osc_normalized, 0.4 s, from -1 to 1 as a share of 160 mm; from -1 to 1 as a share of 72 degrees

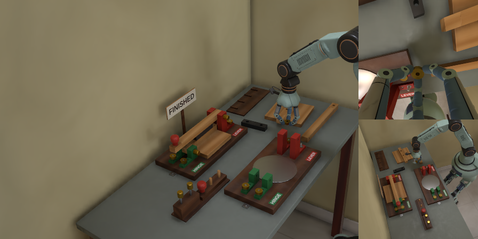R 391 -244 105, 0 -1 -100, -87 -49 0, 21, tips 0 -19 146, 16 9 146, -16 9 146. Base. Camera 141 1394 1150, 36 -77 -52, -93 -36 -9

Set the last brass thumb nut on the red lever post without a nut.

[-0.339, 0.383, 0.065, 0.001, -0.006, -0.411, 0.91, 0.000, 0.000, 0.000, 0.000, 0.000, 0.000, 0.000, 0.000, 0.000, 0.000, 0.000, 0.000]
